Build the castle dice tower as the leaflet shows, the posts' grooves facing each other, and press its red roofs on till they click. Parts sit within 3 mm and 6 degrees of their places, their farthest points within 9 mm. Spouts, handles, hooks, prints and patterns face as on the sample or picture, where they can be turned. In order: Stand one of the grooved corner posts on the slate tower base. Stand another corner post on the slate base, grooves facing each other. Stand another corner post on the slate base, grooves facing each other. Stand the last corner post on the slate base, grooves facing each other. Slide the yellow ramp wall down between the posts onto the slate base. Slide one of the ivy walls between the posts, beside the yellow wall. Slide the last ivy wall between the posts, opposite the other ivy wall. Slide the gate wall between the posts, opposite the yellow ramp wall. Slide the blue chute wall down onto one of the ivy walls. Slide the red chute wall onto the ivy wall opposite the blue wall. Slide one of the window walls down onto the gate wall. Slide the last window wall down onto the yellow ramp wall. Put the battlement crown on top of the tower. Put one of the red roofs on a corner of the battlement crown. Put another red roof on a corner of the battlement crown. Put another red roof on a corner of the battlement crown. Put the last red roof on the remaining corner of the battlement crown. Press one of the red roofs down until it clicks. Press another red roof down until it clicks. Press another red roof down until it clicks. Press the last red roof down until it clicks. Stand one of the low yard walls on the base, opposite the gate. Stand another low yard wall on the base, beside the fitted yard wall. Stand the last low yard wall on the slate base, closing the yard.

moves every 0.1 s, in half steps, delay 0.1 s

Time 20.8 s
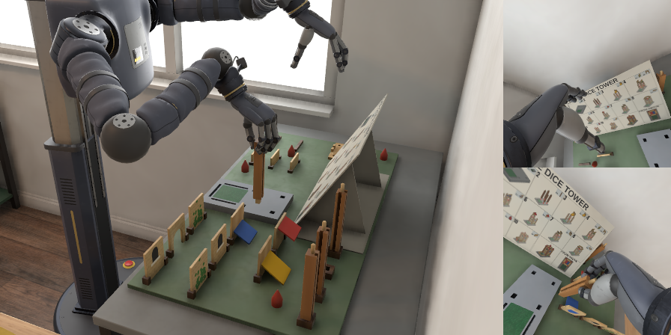C528 R505637534501600500593499463017t515530625i521561626m504563625r488555622l472557609e446606472 L545593560500600500401500516096t515512623i521394624m504394625r487393622l472396602e504572639

R467522546
R480514527
R489506513499498502500
hold
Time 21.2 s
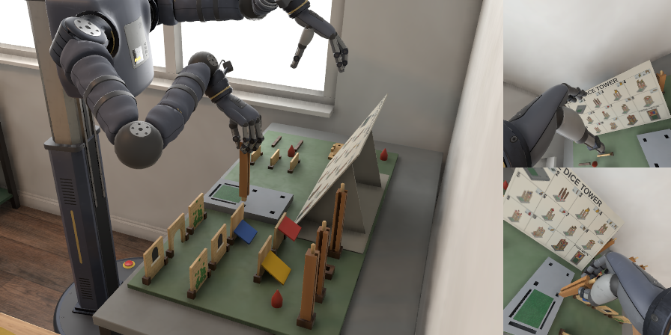C528 R500640541501600500593499463017t515530625i521561626m504563625r488555622l472557609e449610476 L545593560500600500401500516096t515512623i521394624m504394625r487393622l472396602e504572639

hold
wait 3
R500500500
hold
hold
